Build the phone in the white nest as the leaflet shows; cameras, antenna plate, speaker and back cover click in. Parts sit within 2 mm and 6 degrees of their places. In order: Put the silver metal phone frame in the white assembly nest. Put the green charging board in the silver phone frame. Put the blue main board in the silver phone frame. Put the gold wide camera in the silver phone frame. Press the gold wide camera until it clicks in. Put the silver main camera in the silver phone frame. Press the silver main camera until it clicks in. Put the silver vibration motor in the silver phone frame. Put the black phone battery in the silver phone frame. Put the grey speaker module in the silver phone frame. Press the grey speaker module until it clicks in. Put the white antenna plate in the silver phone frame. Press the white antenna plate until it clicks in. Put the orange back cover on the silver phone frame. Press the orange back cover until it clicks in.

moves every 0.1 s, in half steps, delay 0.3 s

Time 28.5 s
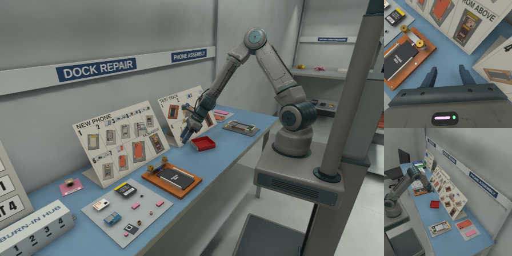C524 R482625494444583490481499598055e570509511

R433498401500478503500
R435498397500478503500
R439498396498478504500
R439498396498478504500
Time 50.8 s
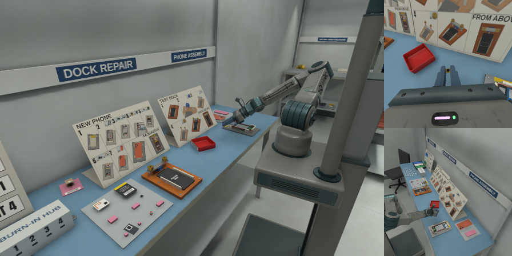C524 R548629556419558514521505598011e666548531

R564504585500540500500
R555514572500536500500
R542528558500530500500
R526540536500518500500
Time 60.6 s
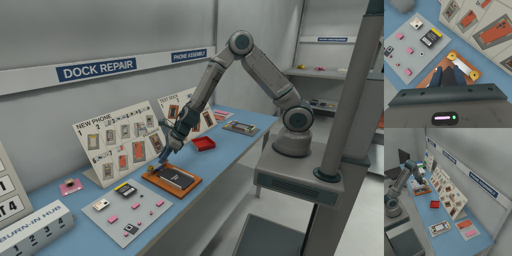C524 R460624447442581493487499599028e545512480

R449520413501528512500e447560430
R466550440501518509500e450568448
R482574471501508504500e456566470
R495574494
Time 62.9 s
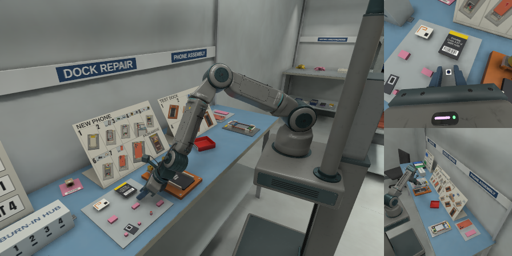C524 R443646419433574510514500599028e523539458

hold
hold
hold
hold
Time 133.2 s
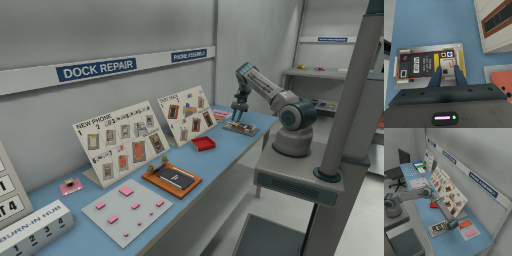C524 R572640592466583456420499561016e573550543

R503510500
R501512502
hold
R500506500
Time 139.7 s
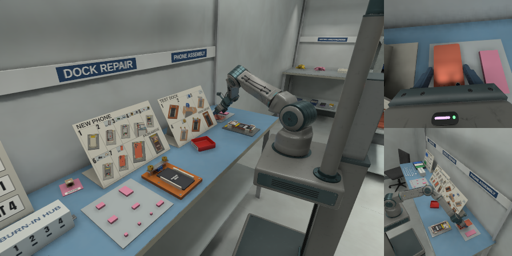C524 R539644634448576538559499581075e561553538

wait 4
R500468500
R502438499500502500500
R508432494500514500500
R515456487500526500500
R520480483503536500500e472460461
R523490484503540500500e469468461
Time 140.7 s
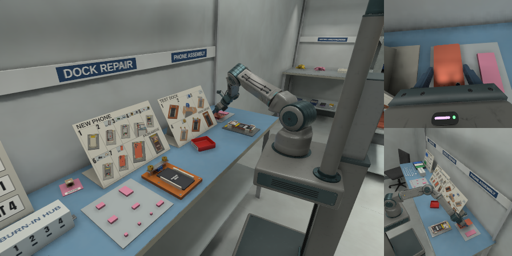C524 R539639634448576539559499581075e561549536

R524498482503542500500
R525500484503542500500
R526500481503542500500
R527500480503542500500
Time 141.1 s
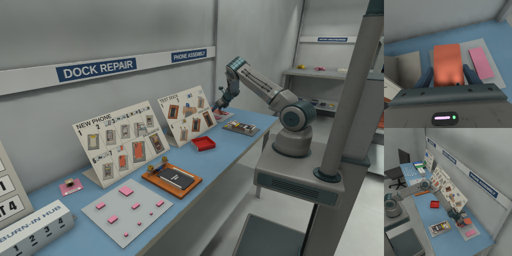C524 R542633631457575550575499566075e557541529

R527500480503542500500
R526500481503542500500
R525500480503540500500
R525502480503540500500
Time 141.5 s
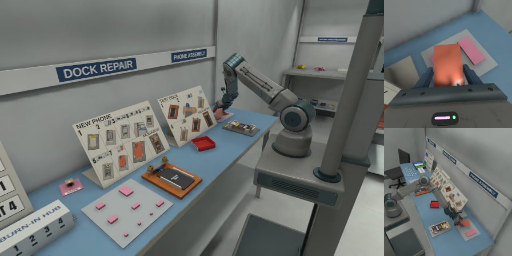C524 R548633628473574562591499541075e552537522

R526500481503542500500
R526500481503542500500
R526500478503542500500
R525500477500542500500
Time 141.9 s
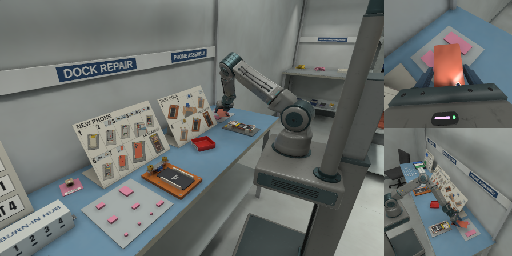C524 R553633624491572568599500514075e547535516

R528500477500542500500
R529498479500542500500
R530502476500542500500
R527500476500542500500
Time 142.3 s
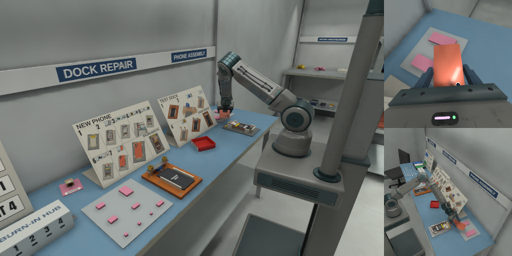C524 R558633620510571569599500485075e545533513

R527500476499540498500
R525500477499540498500
R525500477500542500500
R524500475500542500500
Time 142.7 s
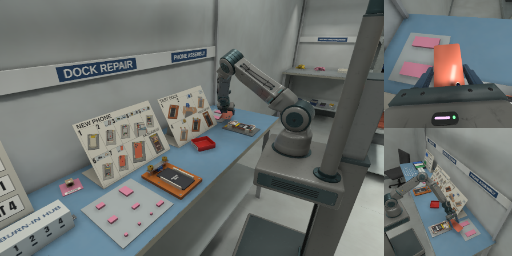C524 R564633615530571563590501457075e547531514

R524500472500542500500
R523500471500542500500
R522500469500542500500
R519500471498542501500
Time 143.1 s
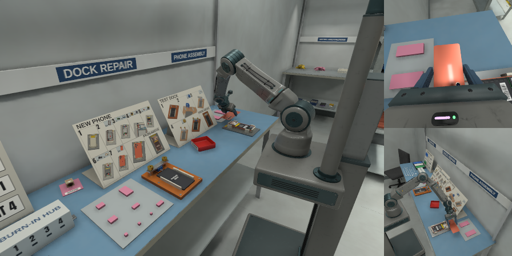C524 R569633610546572552574501433075e548532515

R516500471498542501500
R514500472500542503500
R513500471500540503500
R515500469500542503500
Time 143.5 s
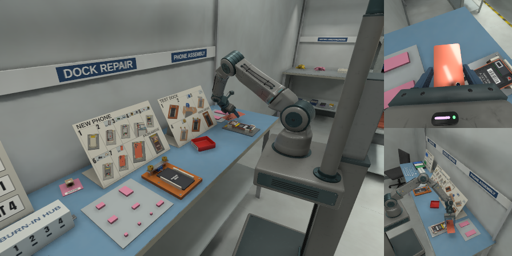C524 R573633604559572536552501414075e549533517

R513500471500542503500
R510500470501542502500
R512500469500540503500
R511500467500540503500
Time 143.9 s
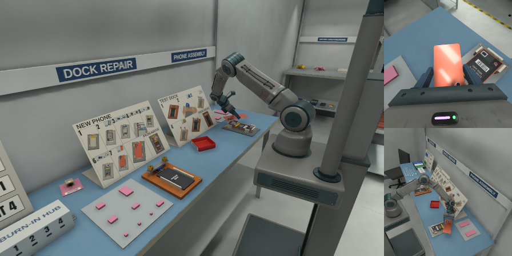C524 R576633598565573518525501403075e550535520

R511502467500542503500
R508502467500542503500
R508500467500542503500
R506500468500542503500
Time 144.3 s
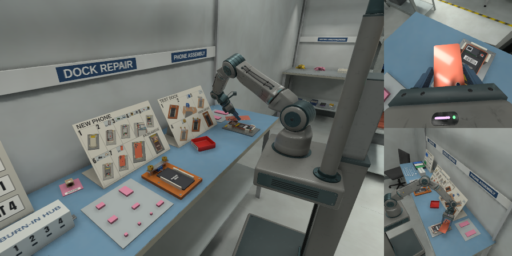C524 R578633592566575499497502400075e552537523

R506502471500542503500
R506504474498542501500
R505504476498540501500
R503506480500536503500e511510515
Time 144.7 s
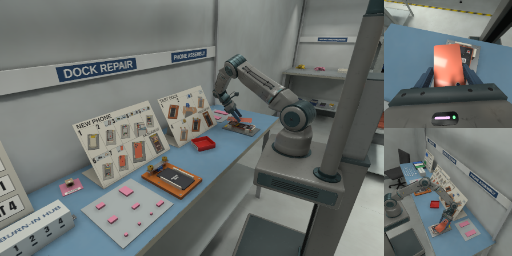C524 R580633585562576480468501405075e555538526

R503516480500522503500
R506526481500510500500
R503522488500502500500
hold
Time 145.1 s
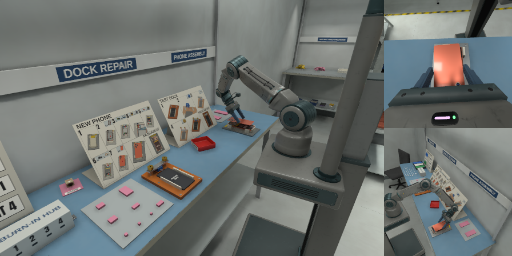C524 R581634581553577464443500418075e558540530

hold
hold
hold
hold
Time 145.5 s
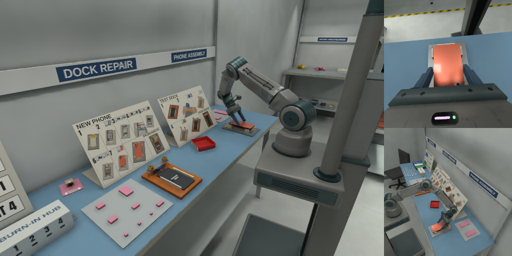C524 R582638578551577461439500420075e557541530

hold
R503502500
R503506500
R503510500
R500512500
R500512500
R500510500
R500506500
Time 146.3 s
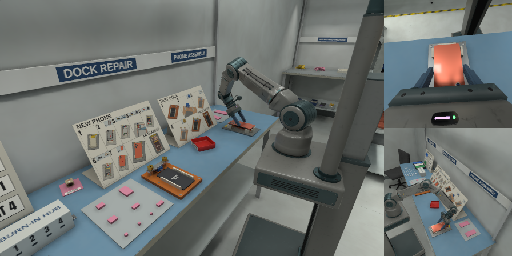C524 R582639578551577461440500420075e558542531

R500504500
hold
hold
hold
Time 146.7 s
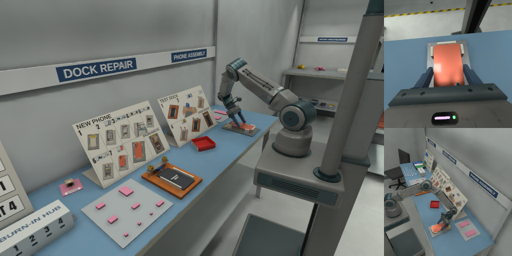C524 R582641578551577461439500420075e557543531

hold
hold
R500502500500500500510
R500502500500500500506
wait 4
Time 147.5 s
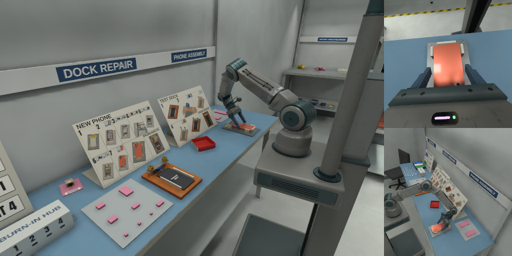C524 R582641578551577461439500420081e557543531

R500492500
R500484500500500500460
R502486499500500500460
R502494499500500500460
R500502500500500500460
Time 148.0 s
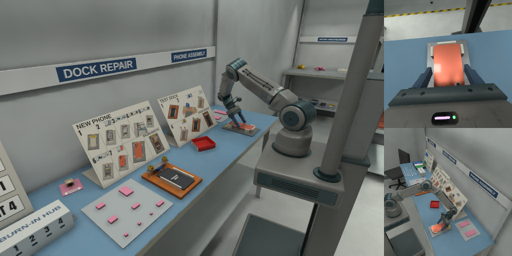C524 R582641578551577461439500420075e557543531

R498506501
R498510501
R500512500
hold
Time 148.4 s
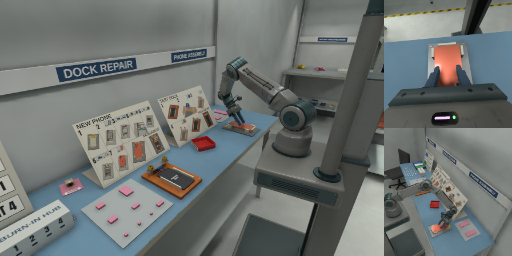C524 R582639578551577461439500420041e558542531

hold
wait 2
R499514498
R499522498
R499524498
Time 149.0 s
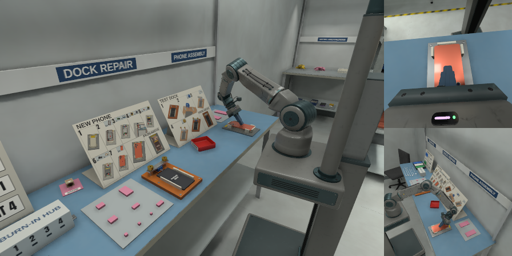C524 R582641579551577461439500420000e557543531

hold
R499522498
hold
hold
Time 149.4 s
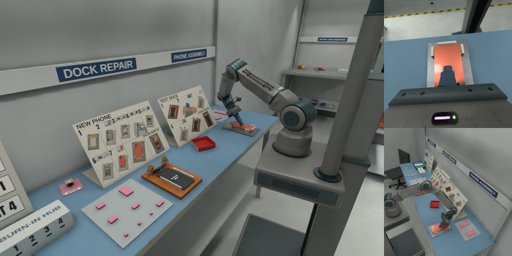C524 R582641579551577461439500420000e557544532

R499512498
R499506498
R499504498
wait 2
R502478496
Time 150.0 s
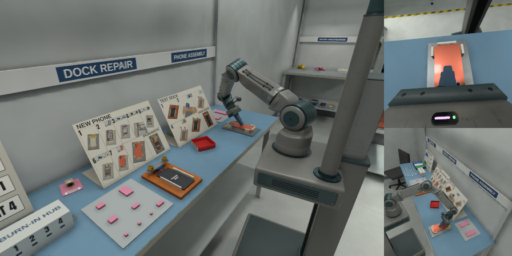C524 R582641579551576461439500420000e557544531

R505452494500500500540
R519424486500500500540
R531418475500500500540
R536420471500502500540
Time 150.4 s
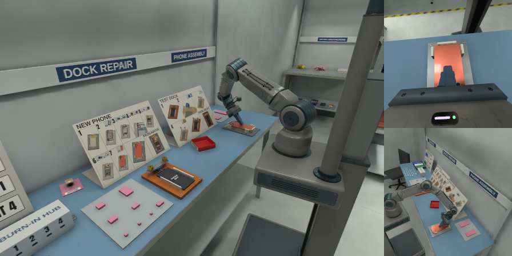C524 R582640578551577461439500420000e558542531

R536432471500500500540
R529448479498500501534
R521464485
R511480492
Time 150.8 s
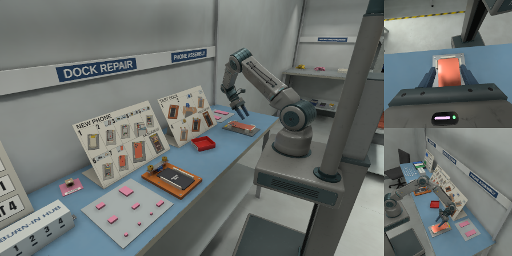C524 R587624574551577461439500421076e561529525

hold
hold
hold
hold
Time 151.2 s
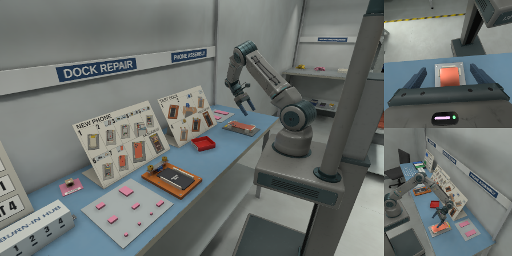C524 R592616571550577461439499421110e564522521

hold
hold
hold
hold
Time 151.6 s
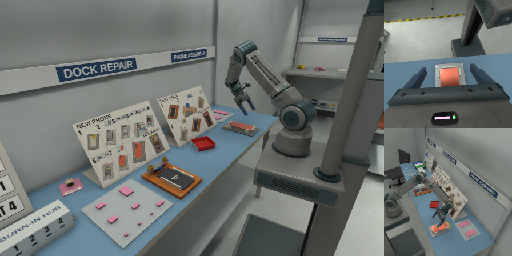C524 R592616571550577461439499421110e564522521

hold
hold
hold
hold
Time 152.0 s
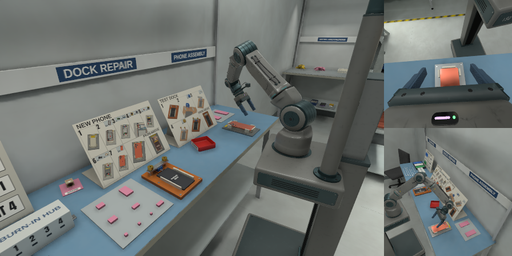C524 R592616571550577461439499421110e564522521

done
